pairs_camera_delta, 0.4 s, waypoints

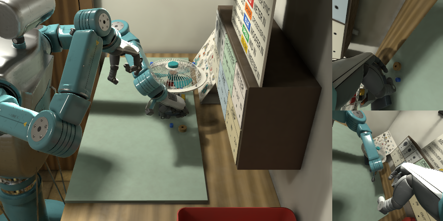R -114 -93 1108, -1 84 55, 71 -38 60, 40, tips 15 9 115, 15 84 117, 6 44 74. L 24 28 1445, -9 59 80, -98 8 -17, 9, tips 17 -29 106, 18 -65 107, 6 -43 74. Base. Camera 1671, 1 -84 -54

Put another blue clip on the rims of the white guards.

R: position x=+0 y=+0 z=+0 grip=-1 thumb thumb_x=+0 thumb_y=+0 thumb_z=+0 middle middle_x=+0 middle_y=+0 middle_z=+0 | L: position x=-4 y=+29 z=+40 rotation rx=-0.6 ry=+1.1 rz=-0.7 grip=+1 thumb thumb_x=+0 thumb_y=+0 thumb_z=+0 index index_x=+0 index_y=+1 index_z=+0 middle middle_x=+0 middle_y=+0 middle_z=+0 | base forward=+0 left=+0 turn_left=+0.0
